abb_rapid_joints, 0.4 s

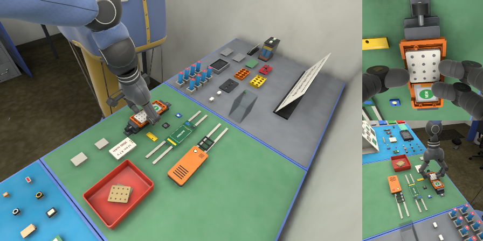R joints 116 53 -119 139 -60 7 -7, 507 -187 838, -3 23 -97, -100 -3 2, 31, tips 0 -28 159, 15 28 161, -15 23 159. Torso joints 559. Camera 908 -416 1325, -47 47 -75, 64 76 8
MoveAbsJ [115.8,52.9,-118.9,139.2,-60.5,7.2,-7.2], vmax, fine, tool0;
g_MoveTo 30.7;
Set_thumb [0.0,-27.7,158.7];
Set_index [15.2,28.4,160.8];
Set_middle [-15.2,22.6,158.6];
Set_torso [558.5];

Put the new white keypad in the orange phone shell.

MoveAbsJ [115.4,52.9,-119.0,139.1,-60.4,6.8,-7.4], vmax, fine, tool0;
g_MoveTo 15.8;
Set_thumb [0.0,-23.9,156.2];
Set_index [15.2,21.9,158.2];
Set_middle [-15.2,22.3,158.5];
